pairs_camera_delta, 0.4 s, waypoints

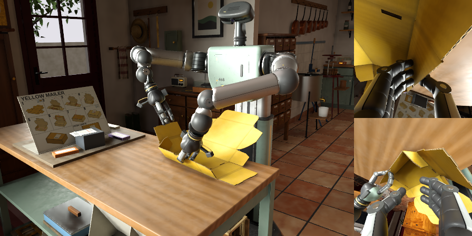R -46 8 1324, 44 90 -4, 9 0 100, 30, tips 0 -24 145, 23 23 147, 0 23 147, -23 23 146. L 31 167 1195, -24 67 71, -63 44 -64, 0, tips 0 11 145, 23 -8 146, 0 -5 146, -23 -3 144. Base. Camera 510, -3 -97 -25

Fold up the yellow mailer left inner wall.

R: position x=-10 y=+22 z=-19 rotation rx=+13.1 ry=+21.9 rz=-3.5 grip=+1 thumb thumb_x=+0 thumb_y=+0 thumb_z=+0 index index_x=+0 index_y=+0 index_z=+0 middle middle_x=+0 middle_y=+0 middle_z=+0 ring ring_x=+0 ring_y=+0 ring_z=+0 | L: position x=+0 y=+2 z=+1 rotation rx=-0.5 ry=+0.0 rz=+0.2 grip=+1 thumb thumb_x=+0 thumb_y=-22 thumb_z=-12 index index_x=+0 index_y=+9 index_z=-3 middle middle_x=+0 middle_y=+13 middle_z=-5 ring ring_x=+0 ring_y=+9 ring_z=-4 | base forward=+0 left=+0 turn_left=+0.0
